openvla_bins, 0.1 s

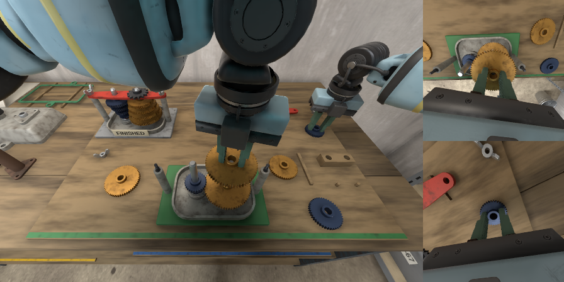R 345 -47 524, -1 66 75, 97 19 -16, 24. L 37 29 286, 0 66 75, 96 20 -17, 25. Base. Head 0 49. Camera 396, 0 -66 -75

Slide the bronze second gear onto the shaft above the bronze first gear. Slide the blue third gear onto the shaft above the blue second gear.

128 128 128 128 128 128 0 128 128 128 128 128 128 0 128 128 128 128 128
